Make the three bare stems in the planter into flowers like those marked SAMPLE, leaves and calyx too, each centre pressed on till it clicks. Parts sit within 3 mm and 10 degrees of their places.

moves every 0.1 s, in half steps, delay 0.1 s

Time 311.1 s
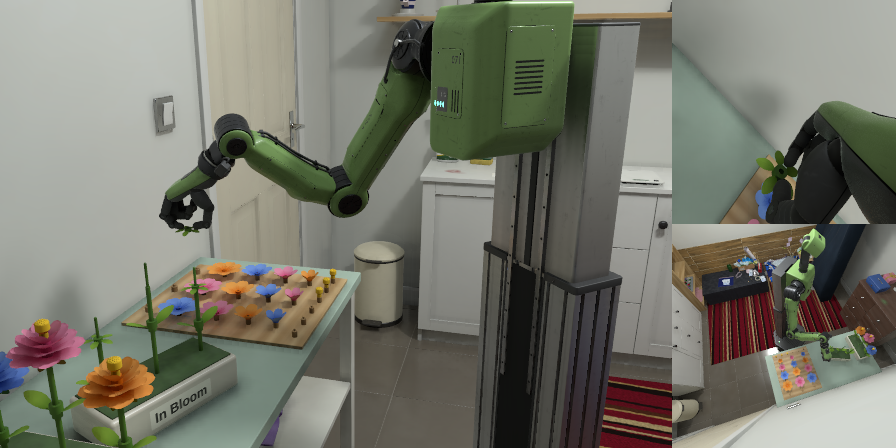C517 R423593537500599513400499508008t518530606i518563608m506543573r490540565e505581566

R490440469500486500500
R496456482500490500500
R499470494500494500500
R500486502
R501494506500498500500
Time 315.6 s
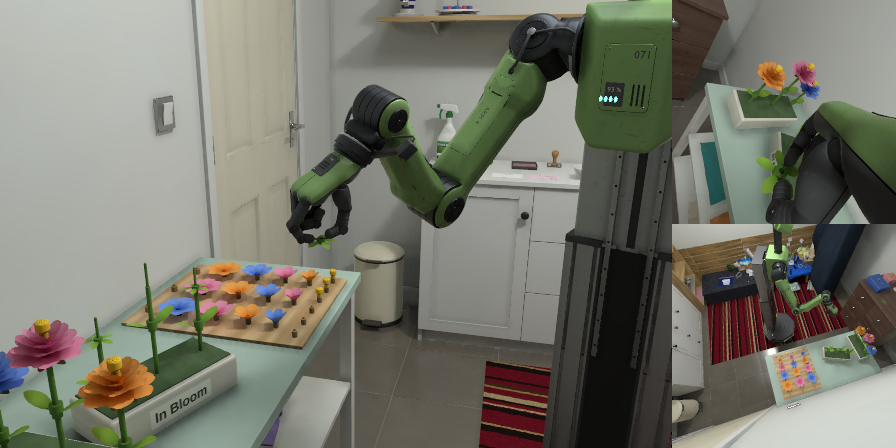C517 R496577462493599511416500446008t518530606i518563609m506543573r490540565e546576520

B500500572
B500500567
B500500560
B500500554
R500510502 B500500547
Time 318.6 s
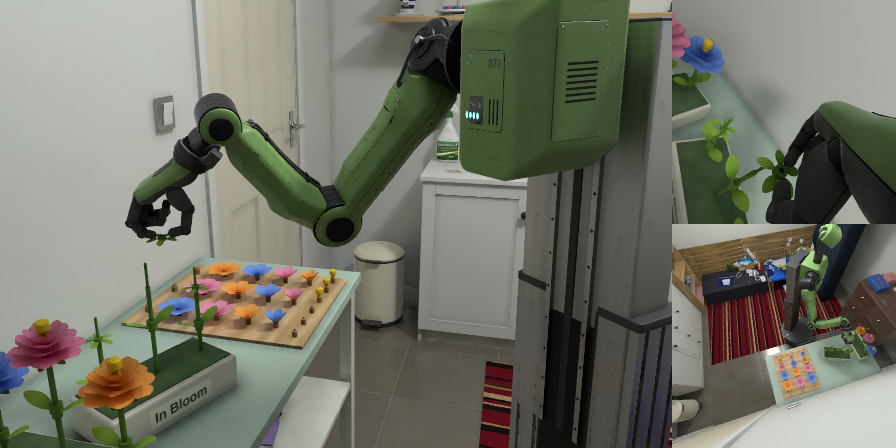C517 R427579490499599512400500496008t518530606i518563609m506543573r490540565e504577511

B530498454
R497506462 B525499465
B518499475
B512499484
R510496465
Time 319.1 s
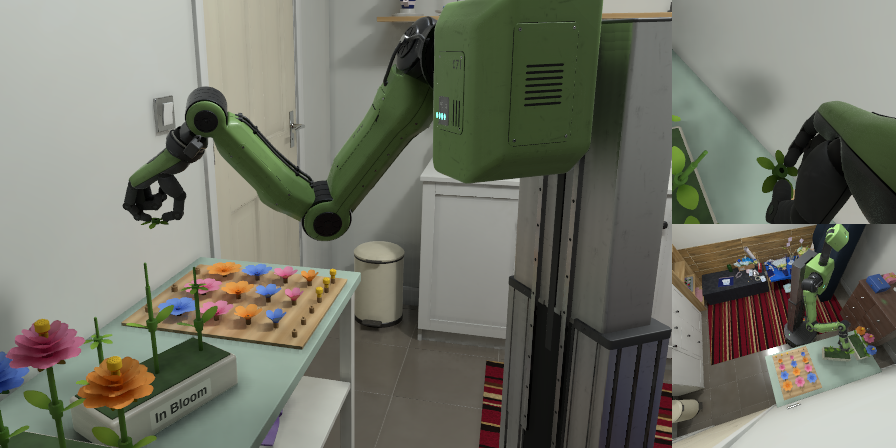C517 R420579501501599513400500508008t518530606i518563609m506543573r490540565e498577516

hold
hold
hold
R495506523
hold
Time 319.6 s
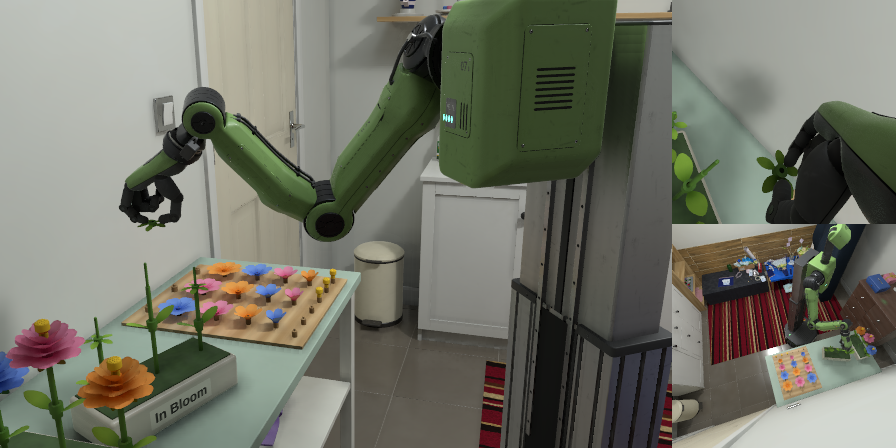C517 R419579499501599513400500509008t518530606i518563609m506543573r490540565e498577516

hold
hold
hold
hold
R503500510 B500500500
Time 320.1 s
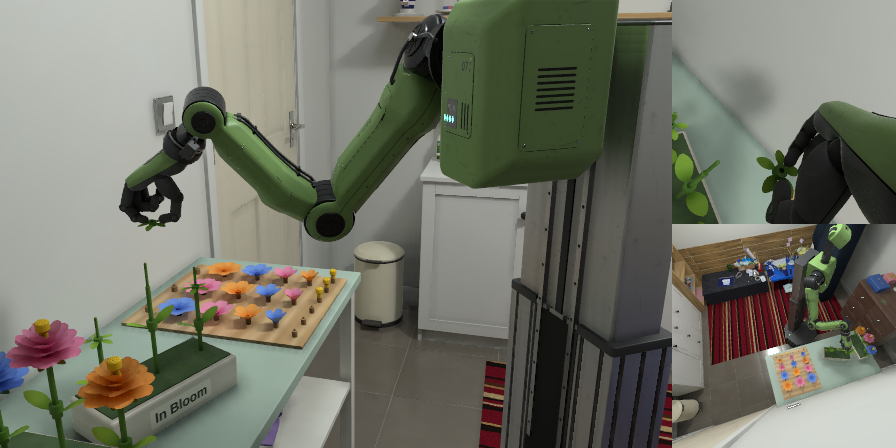C517 R420578498500599513400499509008t518530606i518563609m506543573r490540565e498577516

R506500499498498502500
R505504489495498505500
R501514476489500505500
R499522462483498506500
R503532459486494504500
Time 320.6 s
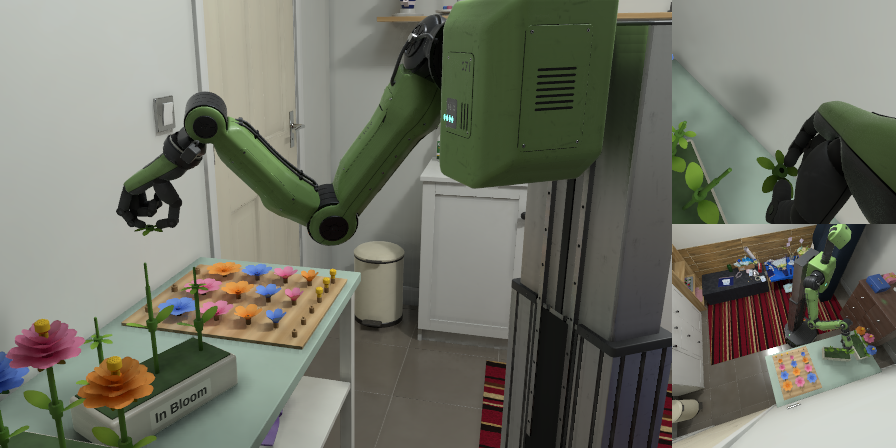C517 R420580493498600508400497508008t518530606i518563609m506543573r490540565e499578514

R506538469494490503500
R504534485498490500500
R504528500
R503516506
hold
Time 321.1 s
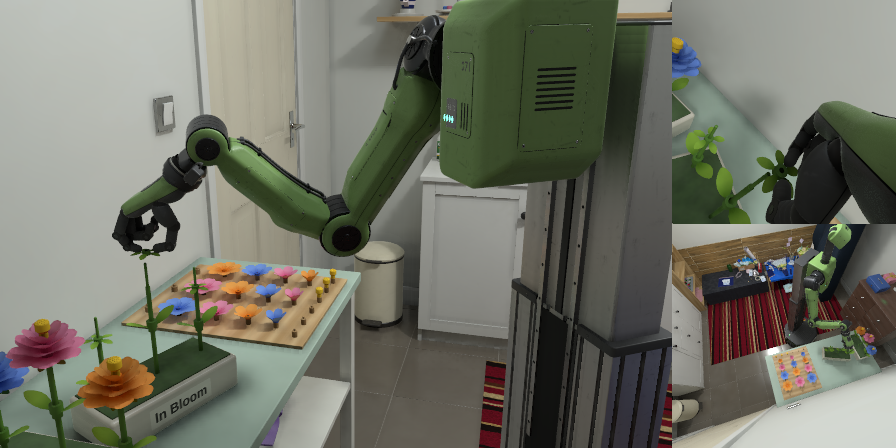C517 R420588486496600503400496502008t518530606i518563609m506543573r490540565e505583510

hold
hold
hold
R500502502
R500506498498496502500
R498508498
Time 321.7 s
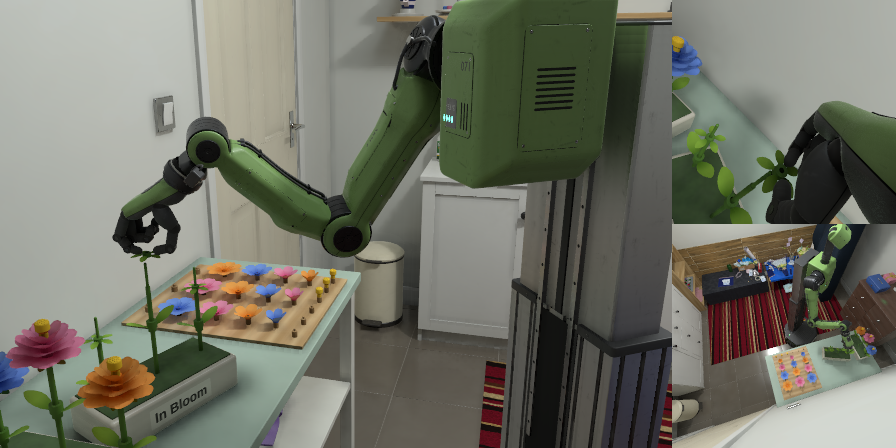C517 R420589486496600503400496502008t518530606i518563609m506543573r490540565e505583509

R500510504
R501508508
R501508508
R501506508
R501506508
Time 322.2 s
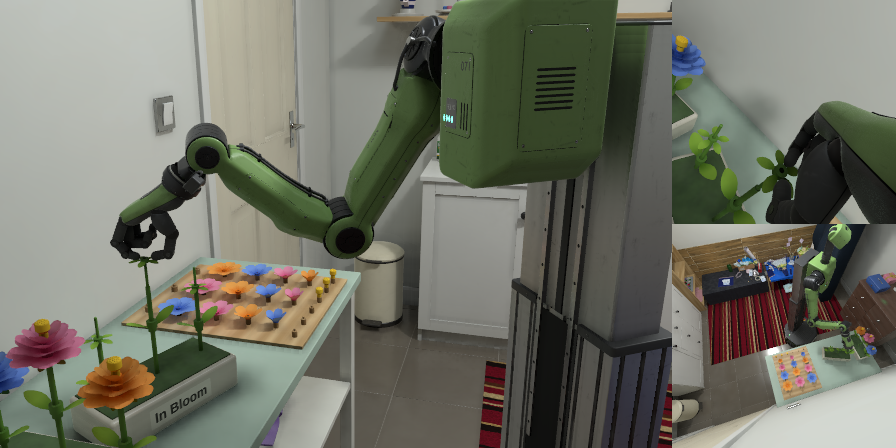C517 R419591485495600503400495501008t518530606i518563609m506543573r490540565e506583509

R503506508
R503504506
hold
hold
hold
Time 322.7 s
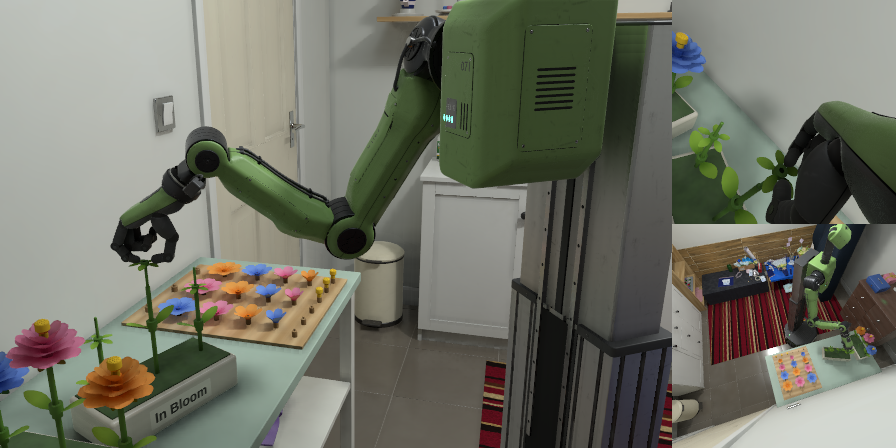C517 R419592485495600503400495501008t518530606i518563609m506543573r490540565e507584509

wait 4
R502508504
R502516504
R503524506
R503526506500498500500
R503528506
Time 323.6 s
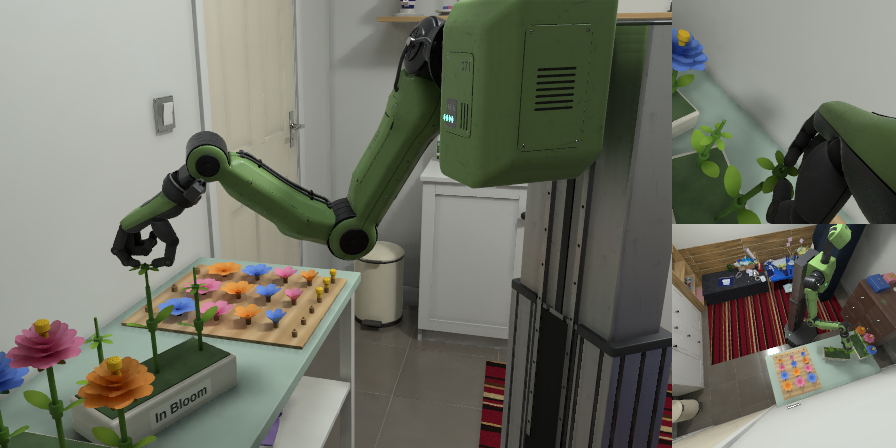C517 R419595485495600502400495501008t517530606i518563609m506543573r490540565e508584510

R503526506
R503524506
R503520506500498500500i500500499
R503512506t500497500i500503499
Rt499492501i499508499m500501501r500500501
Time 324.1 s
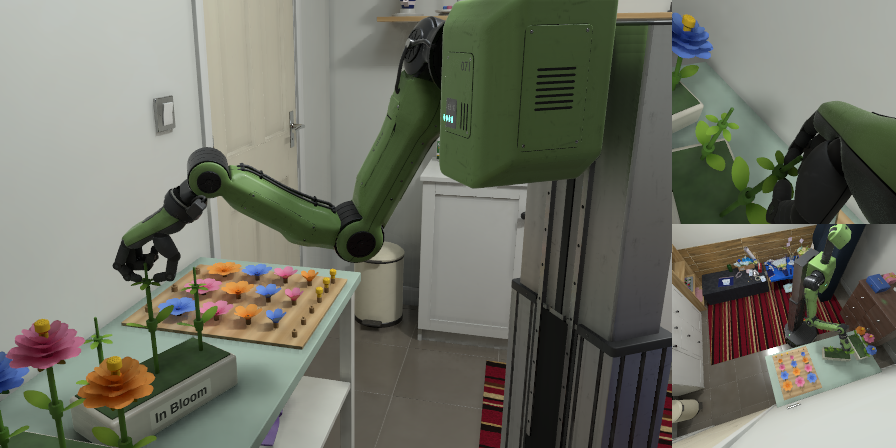C517 R419601485495600503400495499008t517530606i518563608m506543573r490540565e511586510

Rt499491502i499511500
Rt499491500i499509500m500500501
Rm500500501
hold
Rt500499500
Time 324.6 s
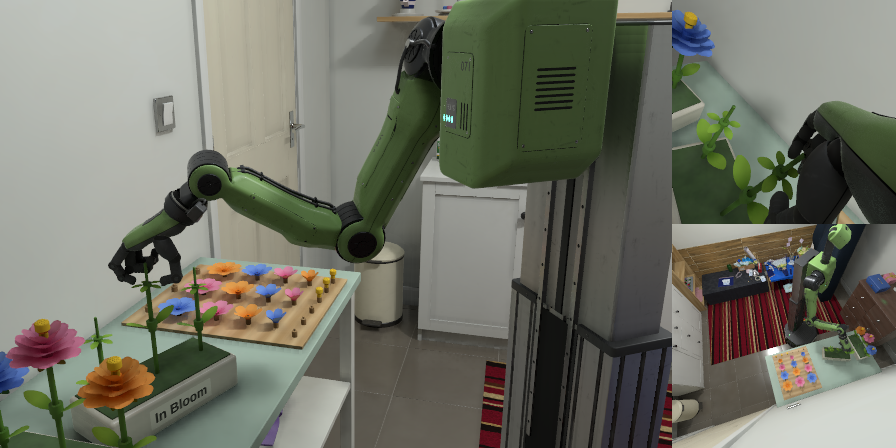C517 R419602485495600503400495499025t516519606i516575608m506544574r490540566e511586510

R503498506
R503492506
R503482506
R503474506500502500500
R503470506
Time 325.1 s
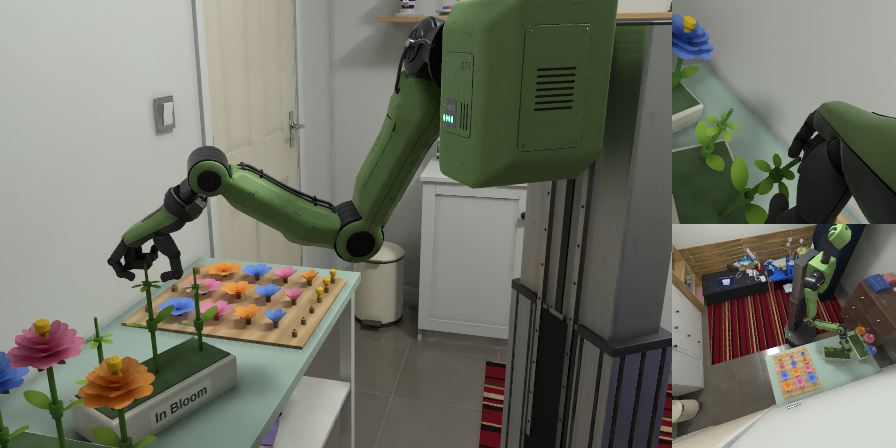C517 R419598485495600503400495499026t516518606i516575608m506544574r490540566e510585510

R503466506500502500500
R503456506500502500500
R503444506
R501434506500504500500
R491428505
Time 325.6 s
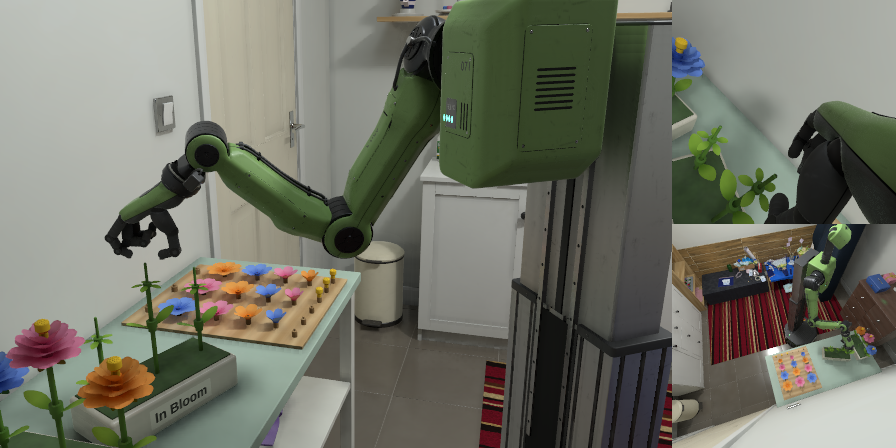C517 R419588485495600503400495501026t516518606i516575608m506544574r490540566e505583509

R476428503
R456430501
R437430500
R433430498500498500500
R441432499
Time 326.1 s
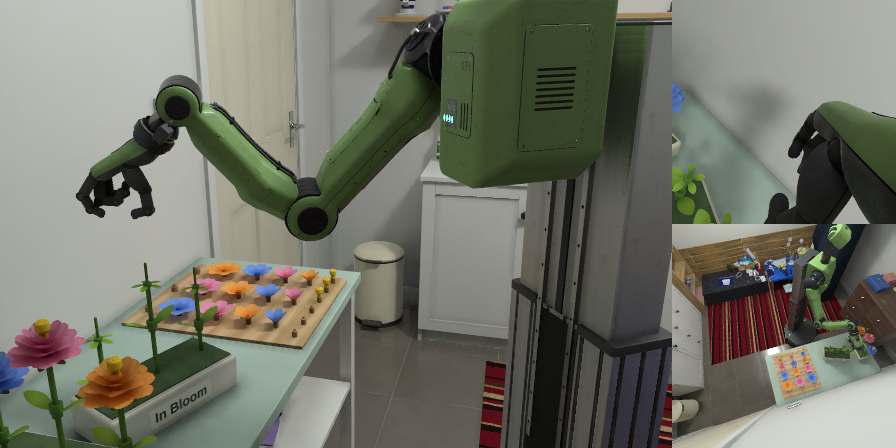C517 R406568483496600503400495502026t516518606i516575608m506544574r490540566e487569503

R454440502
R466448504500498502500
R476462505
R487474506
R495488507500500500500
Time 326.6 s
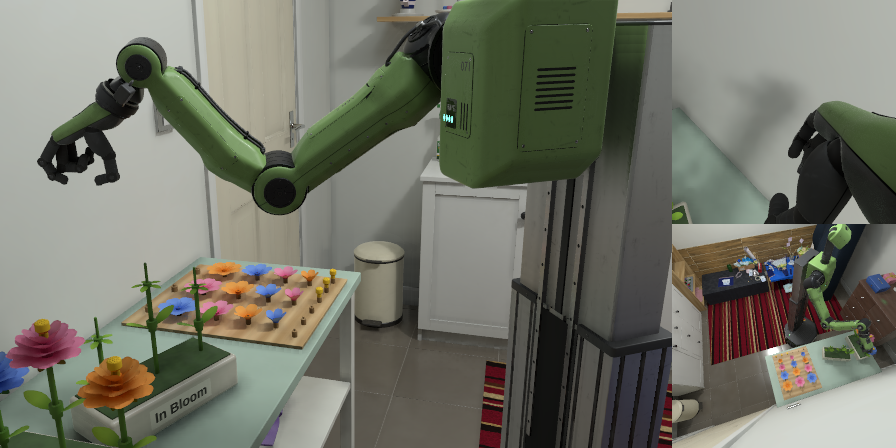C517 R397556482495600503400495500026t516518606i516575608m506544574r490540566e478558500

hold
R505500509
hold
B499500501
B493500509
B482500524
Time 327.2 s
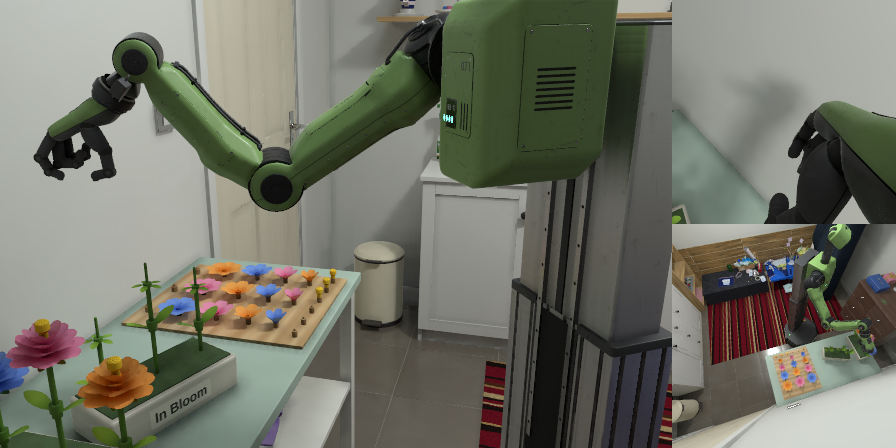C517 R397555482496600503400496500026t516518606i516575608m506544574r490540566e477558499

R507500505 B468499544
R516496484500500502500 B456498558
B449497565
R529486426 B446497570
B445497569
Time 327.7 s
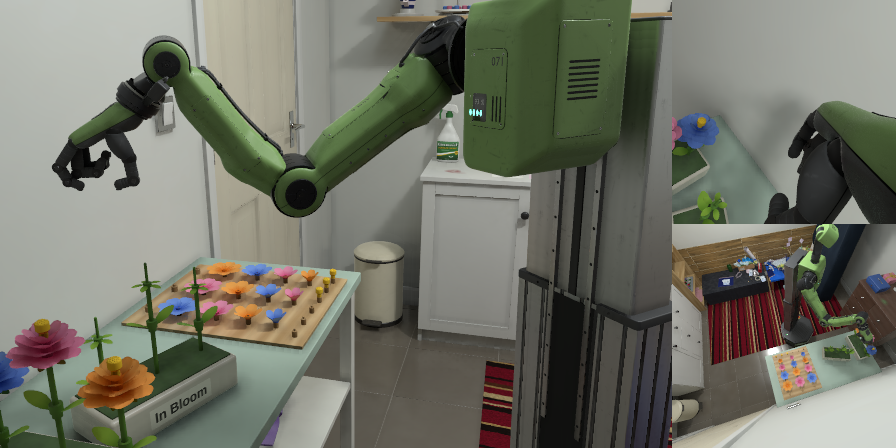C517 R417556460495600499402495478026t516518606i516575608m506544574r490540566e494559487

B448498562
B456498554
B467499543
R495508474 B481499527
R488516467 B493500509
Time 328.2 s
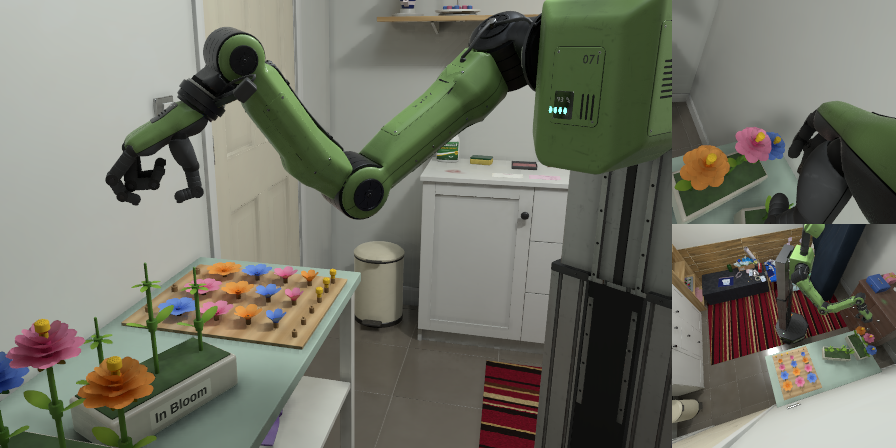C517 R443553437494600500407494463026t516518606i516575608m506544574r490540566e509558480

R480518482 B500500491
B502500472
R488508514 B501500454
R507496507 B501500441
R518492498500500502500 B500500432
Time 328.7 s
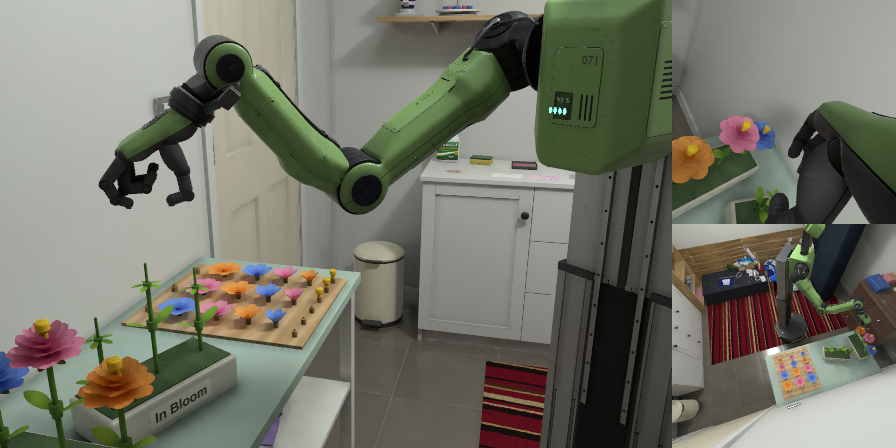C517 R435557452495600501404496471026t516518606i516575608m506544574r490540566e508557486

B500500427
B500500425
B500500428
B499500436
B499500446
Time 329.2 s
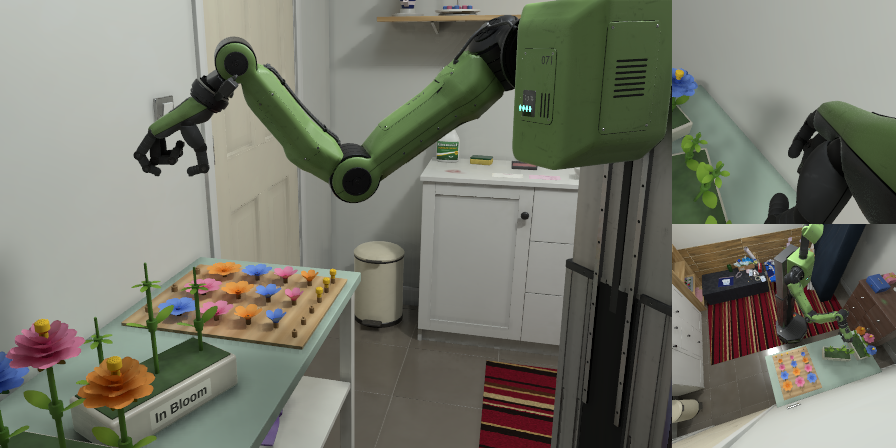C517 R431557502496600501400496496026t516518606i516575608m506544574r490540566e513559513

B500500461
R501498456 B500500477
R493502459 B504499492
B514499500
R499498458 B530500502
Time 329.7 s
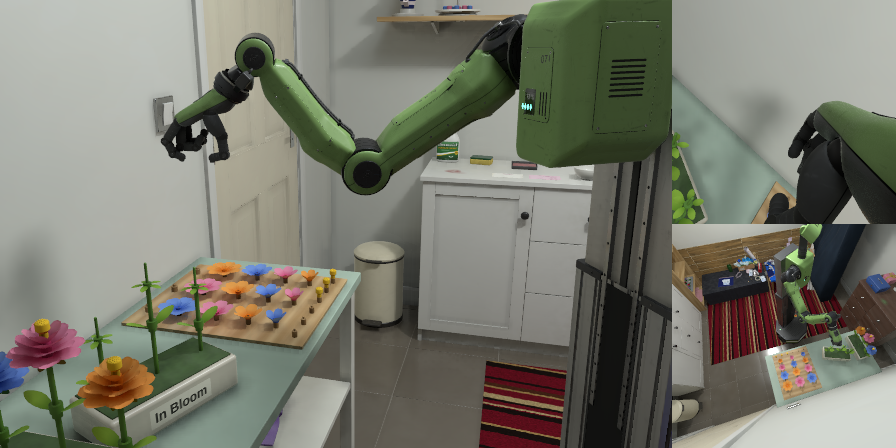C517 R435556519495600501400495506026t516518606i516575608m506544574r490540566e517559525

B544500503
B554500502
B557500501
B553500502
B543500501
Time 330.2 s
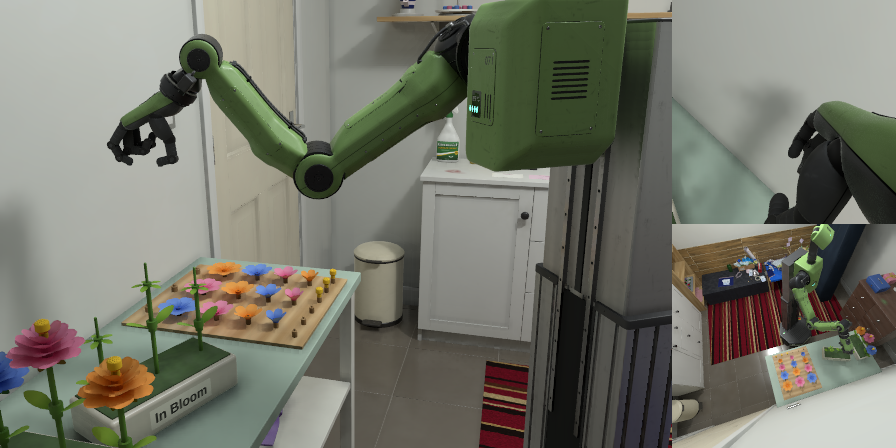C517 R408557511496600502400496505026t516518606i516575608m506544574r490540566e491559518

B528500500
hold
hold
hold
hold
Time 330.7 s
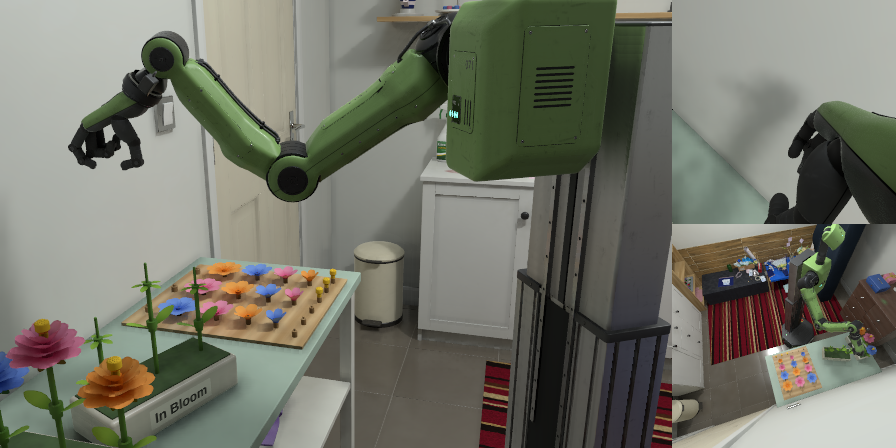C517 R403555502495600503400495506026t516518606i516575608m506544574r490540566e483558516

hold
hold
hold
hold
hold
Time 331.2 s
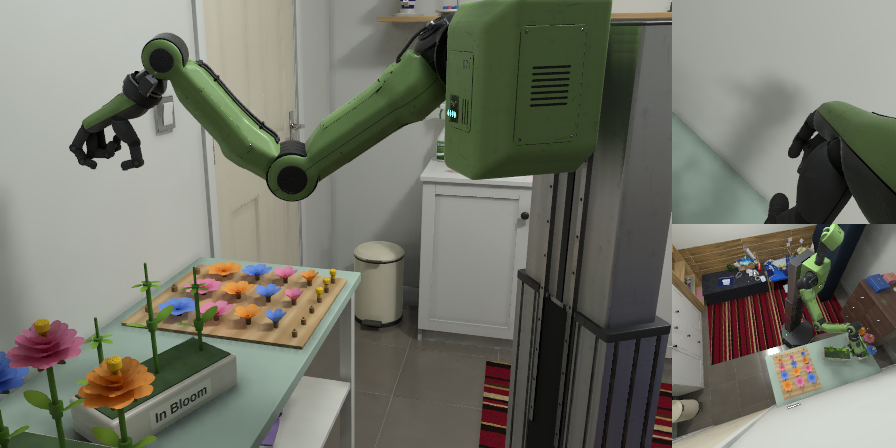C517 R402555503495600503400495506026t516518606i516575608m506544574r490540566e483558516

hold
hold
R506504503
R509510505e492500497
R507522509e492512497
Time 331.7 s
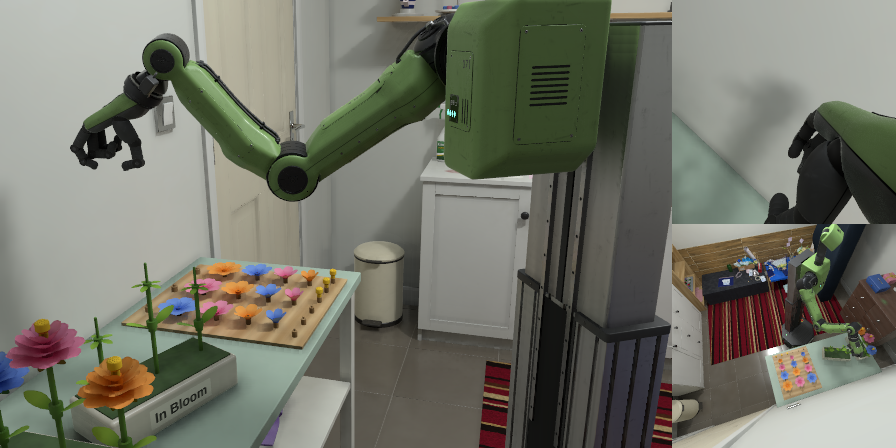C517 R402556503495600503400495506026t516518606i516575608m506544574r490540566e483559516

R503534512e490524497
R501544510e492532497
R503552508e494538499
R505556507e498540498
R507552509e496538499
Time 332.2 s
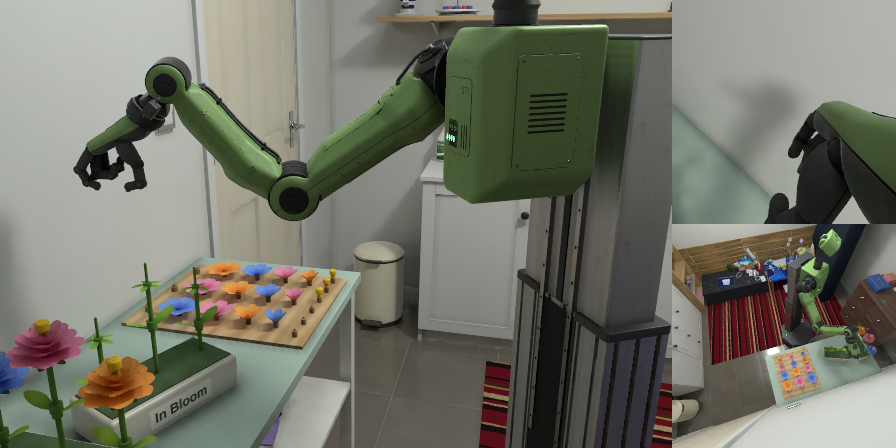C517 R402568503495600503400495506026t516518606i516575608m506544574r490540566e484570517

R505546509e494534497
R505544509e492532497
R505544507e492532497
R505542507e492532497
R505542507e492532497
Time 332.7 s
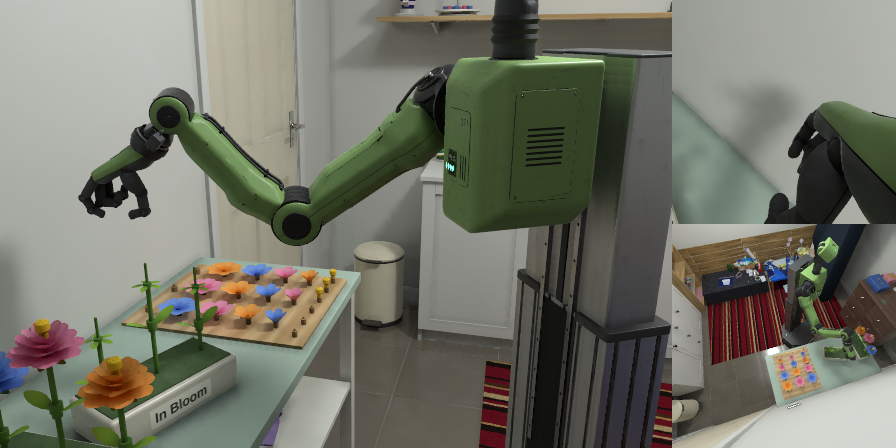C517 R402579504495600503400495506026t516518606i516575608m506544574r490540566e484579517

R503542508e492532497
R503544508e492534497
R505546507e492536497
R505548507e494538497
R505548507e494536497
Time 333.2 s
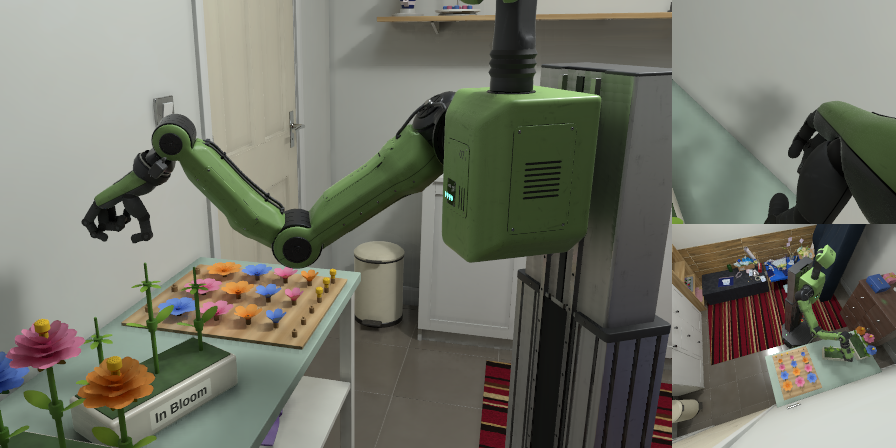C517 R402591504495600503400495506026t516518606i516575608m506544574r490540566e484593517

R505544507e494534497
R505544507e494534497
R505542507e492534497
R503544508e492536497
R503544508e492536497
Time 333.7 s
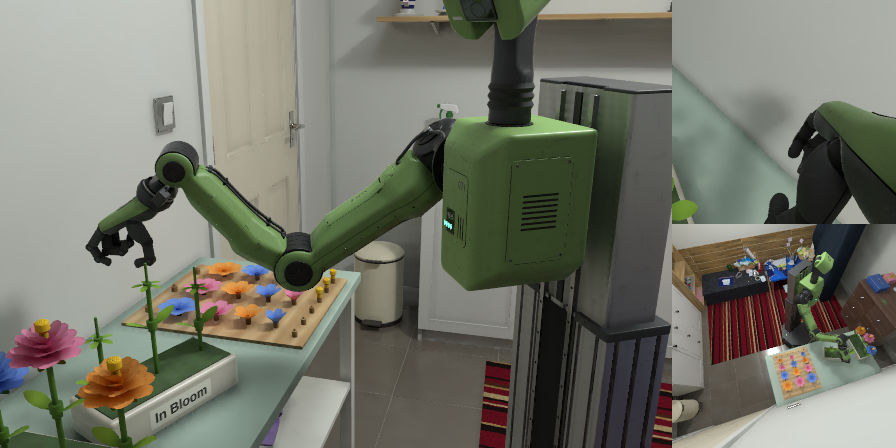C517 R402603504495600503400495506026t516518606i516575608m506544574r490540566e483604516

R503542508e492534497
R505532507e490528497
R505520507e492514497
hold
hold
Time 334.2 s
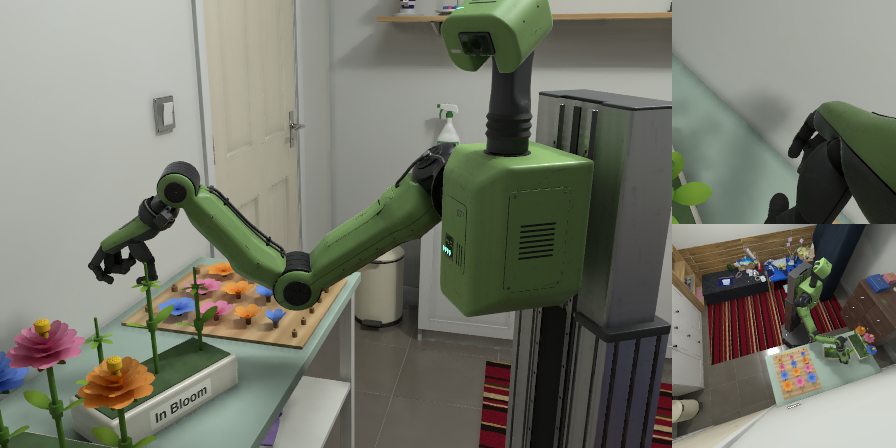C517 R402610504495600503400495506026t516518606i516575608m506544574r490540566e483612516

hold
hold
hold
Rt501498504i499503506
Rt502491513i498513514
Rt502481517i498523516
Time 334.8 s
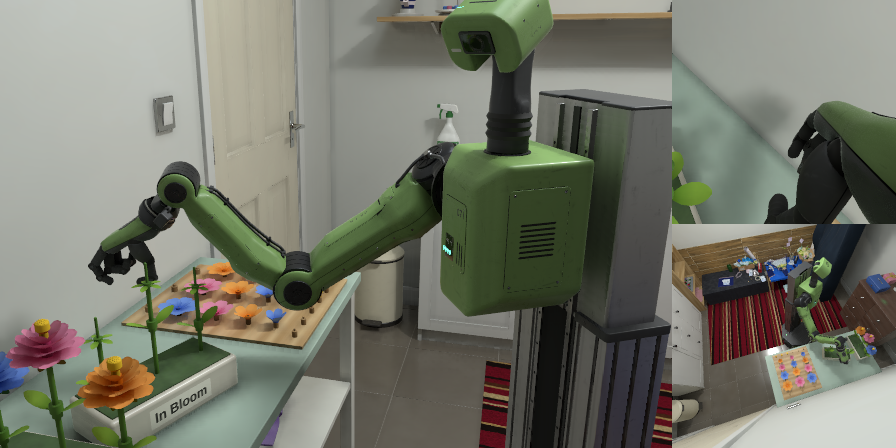C517 R402610504495600503400495506032t517515612i515581615m506544574r490540566e483612516

Rt498475512i500525509
Rt498480504i501515502
Rt497488499i501506499
Rt499495499
hold
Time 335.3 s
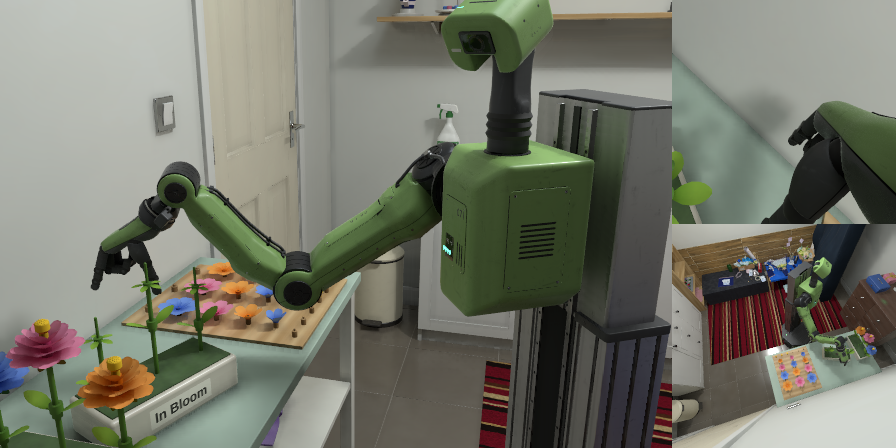C517 R402610504495600503400495506070t515489623i515605624m506544574r490540566e483612516

hold
R506504515500502500500t500504501i500498500
R507506525500506500500t500505501i500496501m500500499
R506514535498512498500t500503501i500499500m500499500
R505522544496516499500i500503499m500499500
R505530554496522497500m500500501
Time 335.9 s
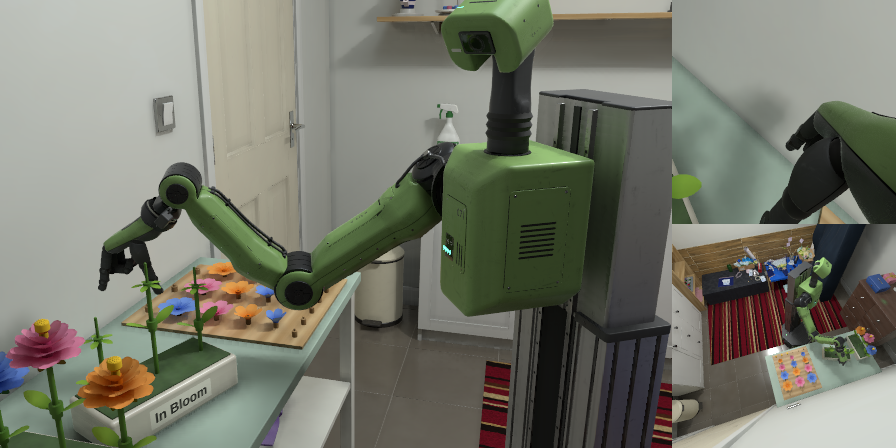C517 R402611508496600502401496512063t515492624i515597626m506543574r490540566e484613520

R504534564495526495500
R505538572493530495500m500501500
R508540578494532497500
R510540581494534497500
R512536583496534497500
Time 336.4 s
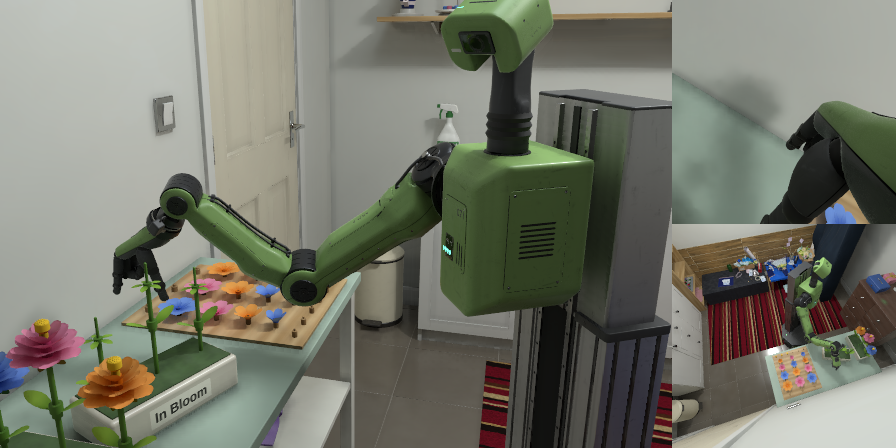C517 R402620520500600499406500534065t515491624i515599626m506544574r490540566e486614527

R514534583496534499500
R519534584496532500500
R521532588498534500500
R523530590498534500500
R525528590498534500500
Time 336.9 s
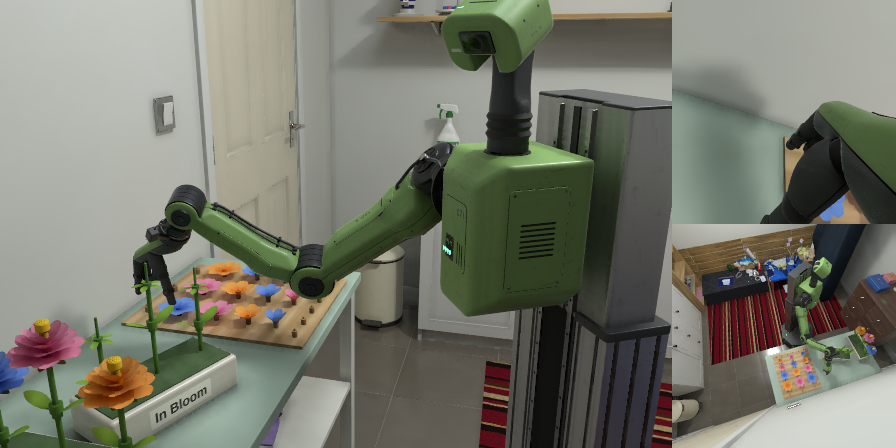C517 R404629540500600495422504563065t515491624i515599626m506544574r490540566e491615540

R529526589498534502500
R531522591500534504500
R533520591500532504500
R535518588500532504500
R536516582500530504500
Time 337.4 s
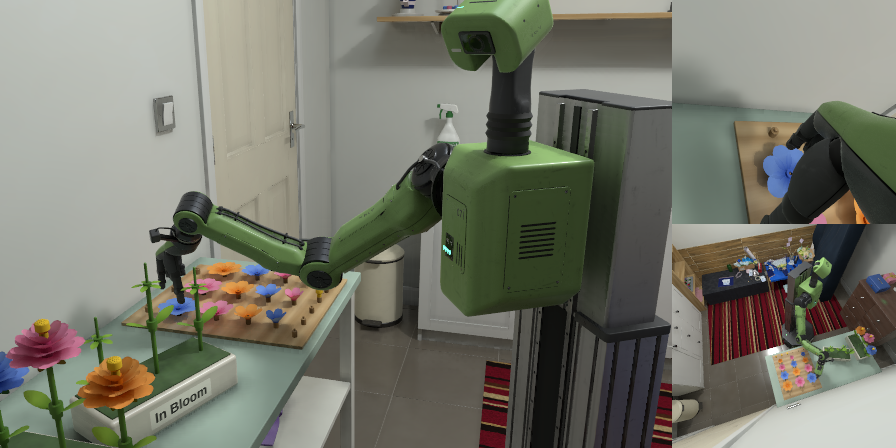C517 R407636559497600495444503583065t515491624i515599626m506544574r490540566e495615550

R535512574500526504500
R534508564502520504500
R530504549502514504500
R529500537500510504500
hold
